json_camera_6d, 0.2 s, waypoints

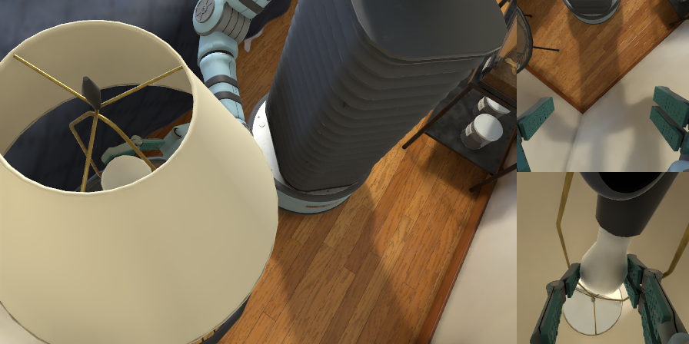R -152 6 487, -46 26 -85, 60 80 -8, 58. L 520 29 565, -15 38 91, 97 -13 21, 120. Camera 1534, 15 -38 -91
{"right": {"position": [-0.152, 0.006, 0.487], "rotation": [-0.655, 0.544, 0.523, 0.599, 0.797, -0.079], "gripper": 0.058}, "left": {"position": [0.520, 0.029, 0.565], "rotation": [-0.201, -0.917, 0.345, 0.968, -0.132, 0.211], "gripper": 0.120}}

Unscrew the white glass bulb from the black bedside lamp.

{"right": {"position": [-0.152, 0.007, 0.488], "rotation": [-0.654, 0.547, 0.523, 0.601, 0.795, -0.080], "gripper": 0.055}, "left": {"position": [0.519, 0.029, 0.565], "rotation": [-0.200, -0.917, 0.346, 0.968, -0.132, 0.212], "gripper": 0.120}}
